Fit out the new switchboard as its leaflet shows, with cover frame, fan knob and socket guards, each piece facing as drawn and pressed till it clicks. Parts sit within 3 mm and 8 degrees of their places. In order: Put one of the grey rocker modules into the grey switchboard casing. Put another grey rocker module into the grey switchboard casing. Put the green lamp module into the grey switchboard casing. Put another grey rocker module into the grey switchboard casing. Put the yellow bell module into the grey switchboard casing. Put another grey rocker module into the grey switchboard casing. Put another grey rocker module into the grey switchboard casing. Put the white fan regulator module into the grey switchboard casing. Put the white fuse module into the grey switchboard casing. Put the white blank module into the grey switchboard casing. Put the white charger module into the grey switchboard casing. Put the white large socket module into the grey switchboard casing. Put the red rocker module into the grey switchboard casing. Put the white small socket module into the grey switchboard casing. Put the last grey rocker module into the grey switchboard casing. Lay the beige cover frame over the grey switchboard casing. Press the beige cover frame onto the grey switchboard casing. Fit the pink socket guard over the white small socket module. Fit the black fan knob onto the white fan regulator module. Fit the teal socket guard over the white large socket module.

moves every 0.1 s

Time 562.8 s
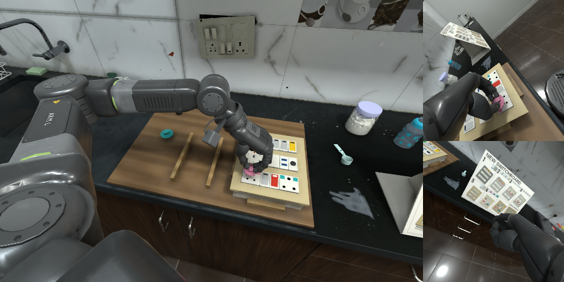C546 R641583226500600500536500593000t533578595i528610621m505540564r490538559l478538555e600555137 L525612334500600500402500521007t515465623i523442624m506444624r490458556l478458551e424565341 E538544

L504505499e504499502
L500502501500500499500
hold
hold
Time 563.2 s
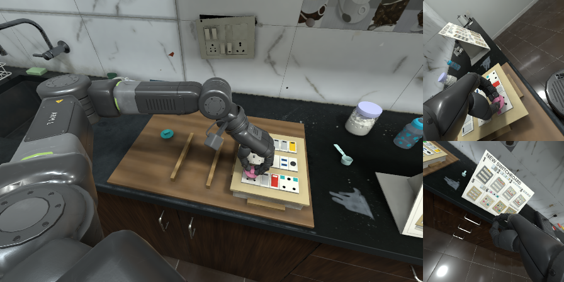C546 R641583226500600500536500593000t533578595i528610621m505540564r490538559l478538555e600555137 L526613334500600500402500522007t515465623i523442624m506444624r490458556l478458551e425565341 E538544

hold
L500500501
hold
hold
L499500501
hold
hold
L500500501
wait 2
L500500501500503500500
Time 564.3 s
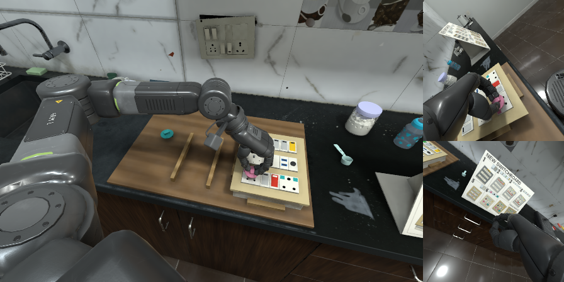C546 R641583226500600500536500593000t533578595i528610621m505540564r490538559l478538555e600555137 L525613334500600500402500522007t515465623i523442624m506444624r490458556l478458551e425565341 E538544

L499500500500505499500
L499500500500506499500
L499501500500506499500
L500501500500507499500
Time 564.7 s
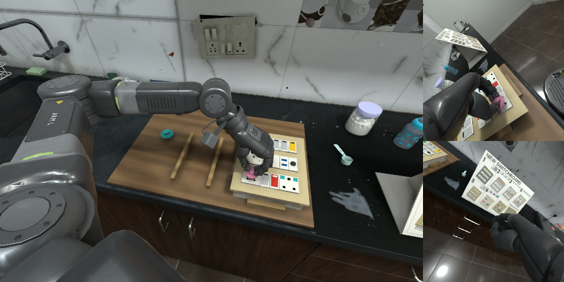C546 R641583226500600500536500593000t533578595i528610621m505540564r490538559l478538555e600555137 L525614334502600500405502530007t515465623i523442624m506444624r490458556l478458551e425566341 E538544

L500501500500507499500
L499502500
L499504501
L499505501
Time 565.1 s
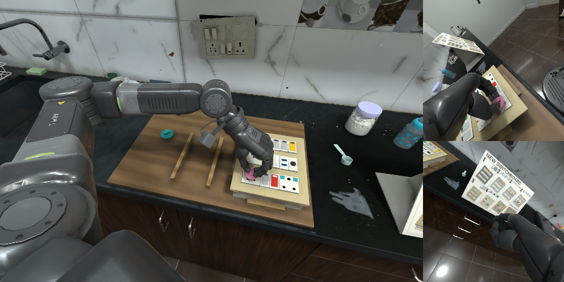C546 R641583226500600500536500593000t533578595i528610621m505540564r490538559l478538555e600555137 L525615334502600500406502535007t515465623i523442624m506444624r490458556l478458551e425566341 E538544

L500506501
L500506501
L500506501
L499505501
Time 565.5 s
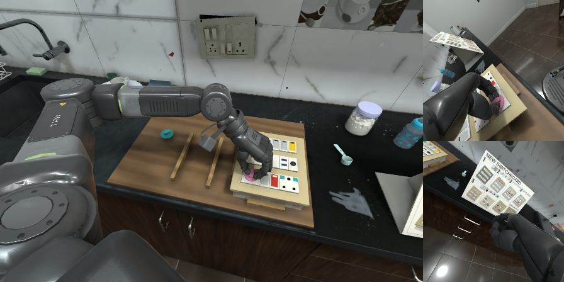C546 R641583226500600500536500593000t533578595i528610621m505540564r490538559l478538555e600555137 L525617334503600500406502535007t515465623i523442624m506444624r490458556l478458551e425567341 E538544

L499505501
L499506501
L499508501
L499510501
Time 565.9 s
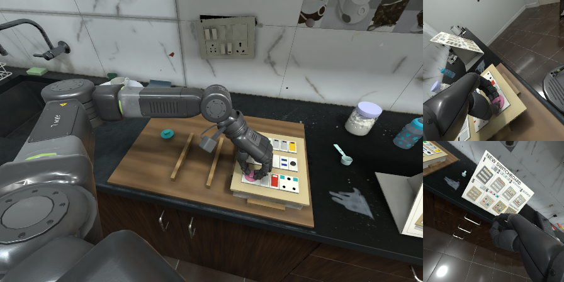C546 R641583226500600500536500593000t533578595i528610621m505540564r490538559l478538555e601555137 L526618334503600500406503535007t515465623i523442624m506444624r490458556l478458551e426568342 E538544

L499512501
L499514501t503481493m500508496r500499500
L500500502500500500500
hold
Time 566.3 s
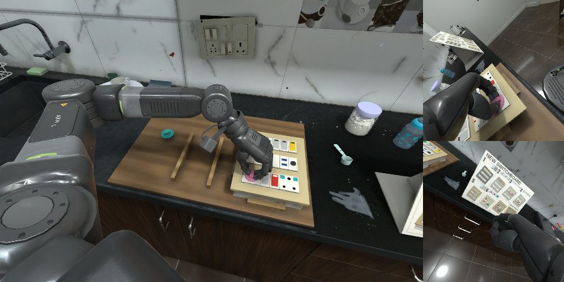C546 R641583226500600500536500593000t533578595i528610621m505540564r490538559l478538555e601555138 L526617334502600501406502535007t516464623i523441624m507443625r490457556l478458551e426568342 E538544

L500501501499500500500
hold
hold
hold
L499500500t501485495i499507498m499508496
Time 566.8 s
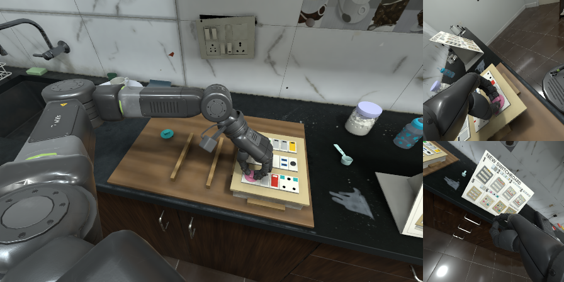C546 R641583226500600500536500593000t533578595i528610621m505540564r490538559l478538555e601555137 L525618334502600500406502535007t516464623i523441624m507443625r490457556l478458551e426568341 E538544

L499499500t500494498i500503499m499503498
Lt500501500i500499500m500499500
Lt500501500
Lt500502500i500498500m501499500
L499498501t500502500i500498500m500498500
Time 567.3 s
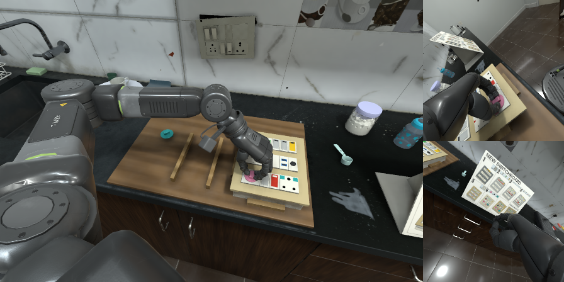C546 R641583226500600500536500593000t533578595i528610621m505540564r490538559l478538555e600555137 L525617334502600500406502535011t515466623i523439625m507441625r490457556l478458551e425568341 E538544

L499494501t500504500i500496500m500495500
L499488502t500505501i500494501m499491500r500500503l500501501
L496484507500498500500t500505501m499493500r500502506l501502505
L491483514500496500500i501498500r500501504l500502504
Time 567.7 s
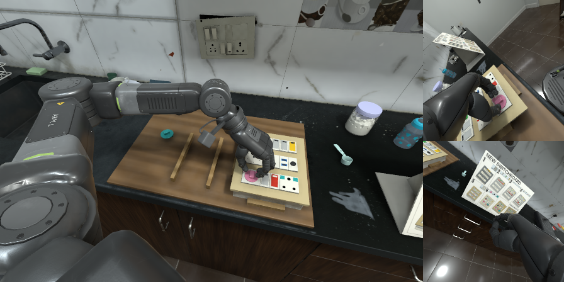C546 R641583226500600500536500593000t533578595i528610621m505540564r490538559l478538555e600555137 L525613334502600500406502534023t515471624i523433625m507433625r490457559l478459552e424566341 E538544

L483489525499493500500r500502505l501502506
L477495534499490500500t500501500r500501504
L470500544499486501500r500502503l501500504
L467500549500485501500r500500502l500500502
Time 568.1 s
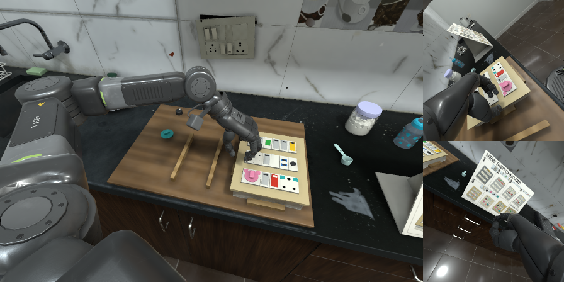C546 R641583226500600500536500593000t533578595i528610621m505540564r490538559l478538555e600555137 L516611347502600499402502521025t515473624i524433625m506433625r490460564l479461558e417564337 E538544

L464500553500484501500r500500502
L464500552500484501500
L464501552500483501500
L465500553500483500500
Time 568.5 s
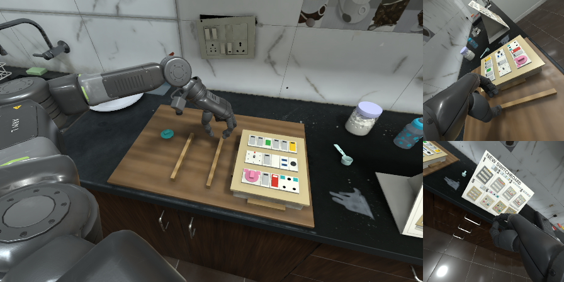C546 R641583226500600500536500593000t533578595i528610621m505540564r490538559l478538555e601555137 L500611368501600500400501497025t515473624i524433625m506433625r490460566l479461559e409562332 E538544

L465500552500484500500e493495495
L464500553500484501500e497496498
L464500553500483501500e500498500
L465501552500483501500e503501502
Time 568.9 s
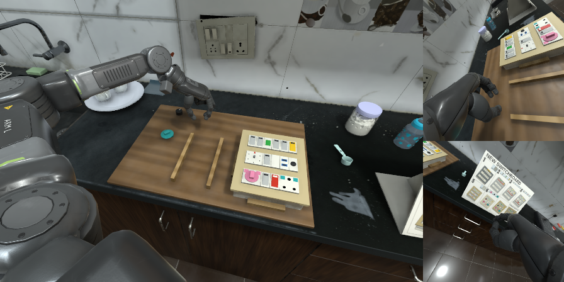C546 R641583226500600500536500593000t533578595i528610621m505540564r490538559l478538555e601555137 L485611389501600499403501474025t515473624i524433625m506433625r490460566l479461559e408561330 E538544

L465503552501483501500e506501505
L466506552501484501500e509502506
L469513548501485501500
L471521544500486501500
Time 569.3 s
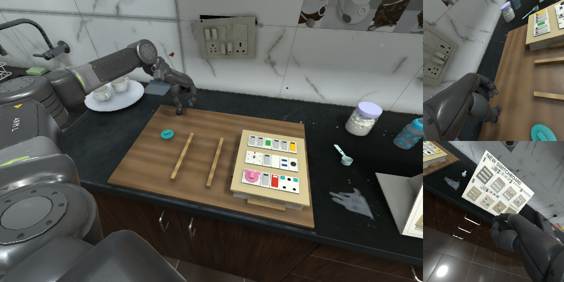C546 R641583226500600500536500593000t533578595i528610621m505540564r490538559l478538555e601555137 L471614409501600499412500453025t515473624i524433625m506433625r490460566l479461559e411562333 E538544

L477527535500489501500
L484528525501492501500
L492521514
L497513507501498500500
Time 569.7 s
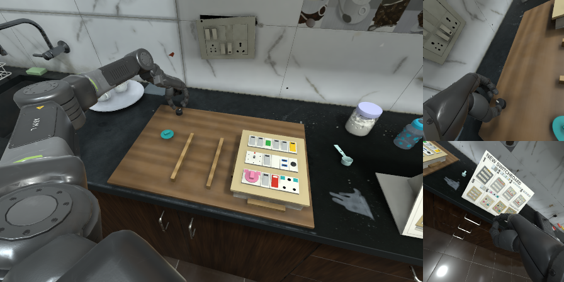C546 R641583226500600500536500593000t533578595i528610621m505540564r490538559l478538555e601555137 L463624420500600499418500443025t515473624i524433625m506433625r490460566l479461559e417566336 E538544

L500506502
L501502500
hold
hold
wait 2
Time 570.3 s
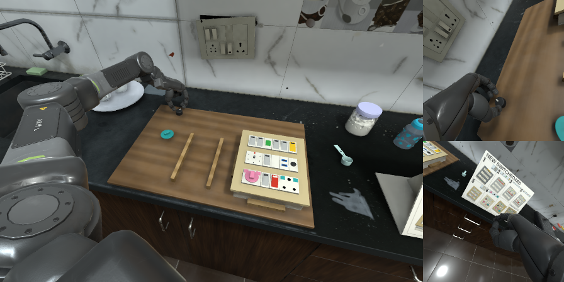C546 R641583226500600500536500593000t533578595i528610621m505540564r490538559l478538555e601555137 L462626420500600500418500442025t515473624i524433625m506433625r490460566l479461559e417567337 E538544

L501499500
L501499499
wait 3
Lt500507500i500493500m500494500
hold
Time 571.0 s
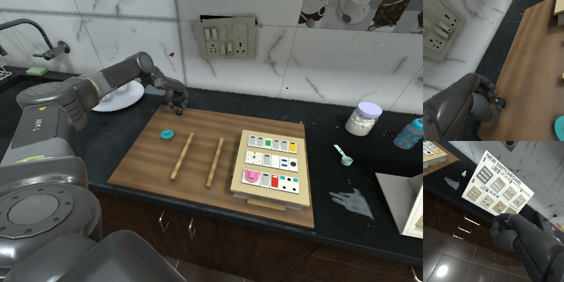C546 R641583226500600500536500593000t533578595i528610621m505540564r490538559l478538555e601555137 L463626420500600500418500442028t515474624i524432625m506431625r490460566l479461559e417567336 E538544

hold
hold
L500500501
L500503501500501501500
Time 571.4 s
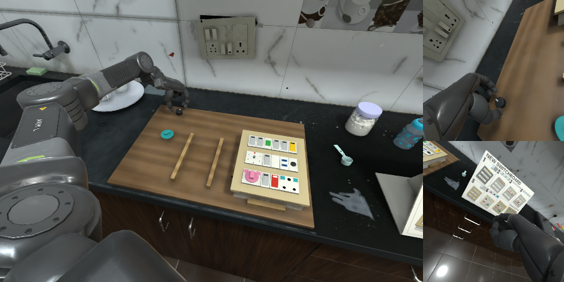C546 R641583226500600500536500593000t533578595i528610621m505540564r490538559l478538555e601555137 L462626420500600500418500442038t515480624i524427625m506427625r490460566l479461559e417567337 E538544

L500506500500502501500
L500509500
L500510500
L500508500
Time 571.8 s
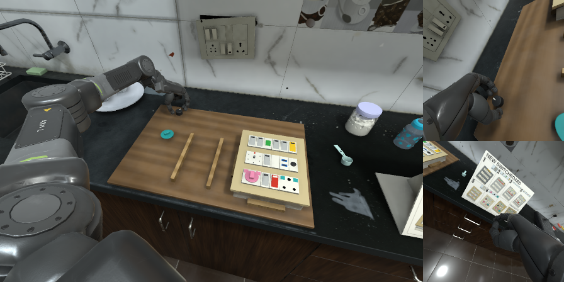C546 R641583226500600500536500593000t533578595i528610621m505540564r490538559l478538555e601555137 L462630420500600500417499444038t515480624i524427625m506427625r490460566l479461559e418568337 E538544

L500505500
hold
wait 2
Lt500495500i500504500m500504500
hold
